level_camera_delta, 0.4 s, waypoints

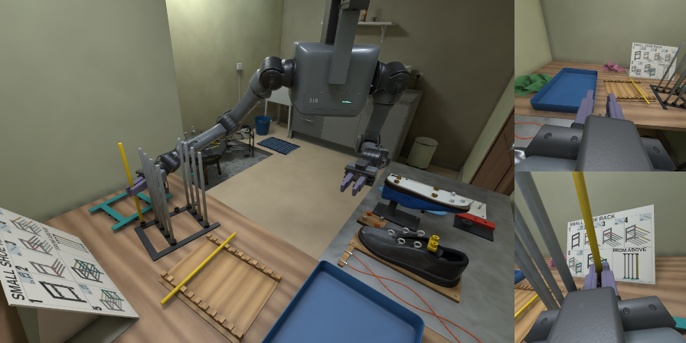R -408 470 651, -31 0 -95, -95 0 31, 10. L 305 414 613, -63 14 -76, -76 9 65, 26. Base. Camera 644, 2 51 86, 100 -3 0

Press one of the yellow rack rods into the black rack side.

R500507500500500501490 L500500500 B500500500
